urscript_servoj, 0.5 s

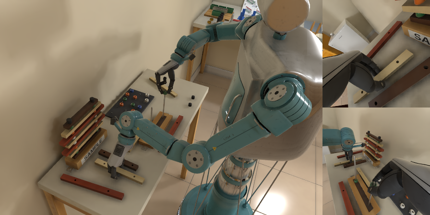R joints 44 56 -56 130 51 -54 63, 390 -106 185, -14 49 -86, 97 26 0, 7, tips 16 31 124, 16 60 125, 7 45 64. L joints 42 11 -41 68 2 -100 100, 532 216 19, -4 -12 -99, -32 -94 12, 24, tips 15 -27 124, 21 -65 126, 4 -67 125. Torso joints 419. Camera 353 841 892, 4 -76 -65, -99 -10 6
servoj([0.7687, 0.9843, -0.9857, 2.2723, 0.8935, -0.9383, 1.0990]) # right
rq_move(238) # right
set_thumb([0.016, 0.031, 0.124]) # right
set_index([0.016, 0.060, 0.125]) # right
set_middle([0.007, 0.045, 0.064]) # right
servoj([0.7390, 0.1902, -0.7136, 1.1875, 0.0355, -1.7448, 1.7389]) # left
rq_move(191) # left
set_thumb([0.015, -0.027, 0.124]) # left
set_index([0.021, -0.065, 0.126]) # left
set_middle([0.004, -0.067, 0.125]) # left
set_torso([0.419])

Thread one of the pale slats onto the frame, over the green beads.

servoj([0.6150, 0.9293, -1.0845, 2.0965, 0.7119, -0.7298, 1.0475]) # right
rq_move(255) # right
set_thumb([0.017, 0.037, 0.123]) # right
set_index([0.017, 0.055, 0.124]) # right
set_middle([0.006, 0.044, 0.065]) # right
servoj([0.7375, 0.1894, -0.7143, 1.1827, 0.0341, -1.7378, 1.7404]) # left
rq_move(244) # left
set_thumb([0.016, -0.039, 0.121]) # left
set_index([0.021, -0.056, 0.123]) # left
set_middle([0.004, -0.062, 0.124]) # left
